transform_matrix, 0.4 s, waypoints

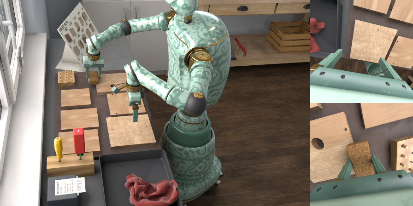R 553 -164 60, 6 1 -100, 100 1 6, 54. L 402 340 191, 0 0 -100, 0 -100 0, 110. Base. Camera 610 1639 1215, -18 -78 -59, -98 19 6
right matrix: -0.013 0.998 0.056 0.553 1.000 0.013 0.007 -0.164 0.007 0.057 -0.998 0.060; gripper: 0.054
left matrix: 1.000 0.002 0.005 0.402 0.002 -1.000 0.003 0.340 0.005 -0.003 -1.000 0.191; gripper: 0.110
base: 0.000 0.000 0.000

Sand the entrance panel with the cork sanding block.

right matrix: -0.012 1.000 -0.010 0.528 1.000 0.012 0.005 -0.165 0.005 -0.010 -1.000 0.068; gripper: 0.044
left matrix: 1.000 0.002 0.004 0.402 0.002 -1.000 0.002 0.340 0.004 -0.002 -1.000 0.191
